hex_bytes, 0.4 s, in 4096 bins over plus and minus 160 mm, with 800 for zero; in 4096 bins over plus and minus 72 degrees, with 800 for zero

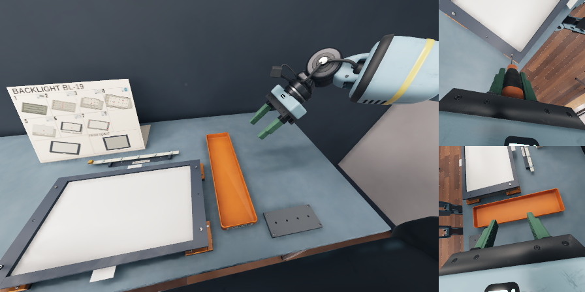R 119 276 360, -63 77 -11, -18 -1 98, 62. L -513 292 40, 0 100 0, 53 0 -85, 29. Base. Head -10 45. Camera 490, 0 70 71, 100 0 0

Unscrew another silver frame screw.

8008008008008008006E98257DF80A800805DA5FFF800800800800800
